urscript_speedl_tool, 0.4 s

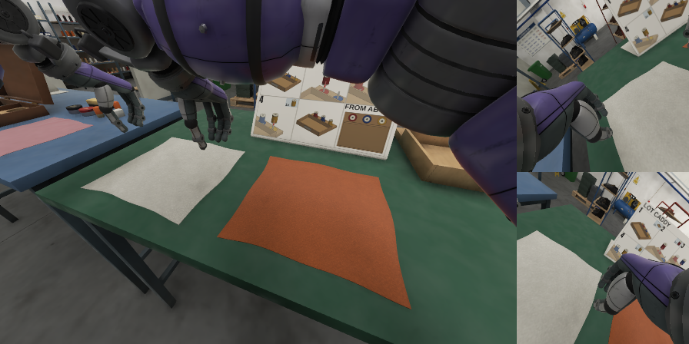R -107 164 335, 0 100 0, 37 0 93, 24, tips 15 27 124, 21 66 125, 4 66 125, -12 67 122. L -321 164 418, 0 100 0, -37 0 -93, 24, tips 15 -27 125, 21 -66 125, 4 -66 125, -12 -67 122. Base. Camera 269, 0 60 80, 100 0 0

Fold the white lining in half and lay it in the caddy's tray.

speedl(in_tool([0.008, -0.046, 0.096, -0.15, -0.01, 0.01]), a=5) # right
rq_move(191) # right
set_thumb([0.000, 0.000, 0.000]) # right
set_index([0.000, 0.000, 0.000]) # right
set_middle([0.000, 0.000, 0.000]) # right
set_ring([0.000, 0.000, 0.000]) # right
speedl(in_tool([-0.015, 0.045, 0.094, 0.15, 0.00, 0.02]), a=5) # left
rq_move(192) # left
set_thumb([0.000, 0.000, 0.000]) # left
set_index([0.000, 0.000, 0.000]) # left
set_middle([0.000, 0.000, 0.000]) # left
set_ring([0.000, 0.000, 0.000]) # left
set_base([0.000, 0.000, 0.000])
